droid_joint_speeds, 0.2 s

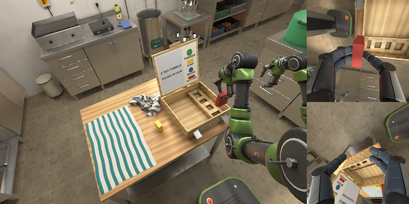R joints 10 -1 134 -9 -82 -165, 495 -304 303, 21 0 -98, -88 44 -19, 55, tips 0 -37 146, 12 36 147, -12 36 147. L joints -32 23 110 -17 -104 -156, 506 -23 318, -15 1 -99, 99 0 -15, 20, tips 0 19 145, 12 -18 146, -12 -18 146. Torso joints 789. Base. Camera 123 485 952, 62 -18 -76, -39 -91 -11

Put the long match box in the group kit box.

[-0.02, 0.00, 0.00, -0.02, -0.01, 0.01, 0.56, 0.000, 0.000, 0.000, 0.000, 0.000, 0.000, 0.000, 0.000, 0.000, 0.01, -0.01, 0.01, 0.01, 0.00, -0.01, 0.96, 0.000, 0.000, 0.000, 0.000, 0.000, 0.000, 0.000, 0.000, 0.000, 0.000, 0.109, -0.227, 0.16]
